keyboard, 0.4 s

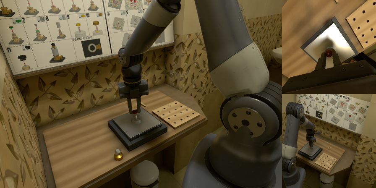R -44 387 594, 0 100 0, 98 0 21, 23. Base. Camera 492, -2 47 88, 100 5 0

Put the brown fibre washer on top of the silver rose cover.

> d3 s8 x5
